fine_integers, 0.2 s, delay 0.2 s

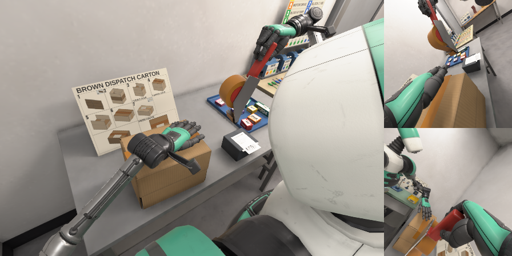R 432 -338 450, 4 56 -82, 8 82 57, 16, tips 17 29 124, 22 61 126, 5 59 125, -10 43 56, -22 41 51. L 386 -11 217, 15 -24 -96, -48 83 -28, 30, tips 55 -104 74, 27 -144 97, 4 -153 102, -18 -145 97, -39 -123 85. Base. Camera 48 226 692, 59 -46 -66, -56 -82 7
43187,-33788,44982,1438,29881,9281,1602,1708,2896,12415,2246,6063,12577,454,5933,12524,-974,4307,5560,-2233,4148,5057,38614,-1081,21664,-7780,29220,-4124,2974,5524,-10368,7429,2707,-14372,9670,428,-15313,10232,-1790,-14465,9702,-3945,-12299,8486,0,0,0

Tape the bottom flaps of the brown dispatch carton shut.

43191,-33766,45086,1434,29839,9397,113,1825,6298,11014,2055,4342,11906,495,4690,11826,-1006,4305,5604,-2208,4149,5053,38604,-1047,21636,-7803,29220,-4125,2925,5490,-10348,7480,2701,-14368,9676,418,-15308,10239,-1788,-14469,9695,-3989,-12278,8529,1125,-3432,1
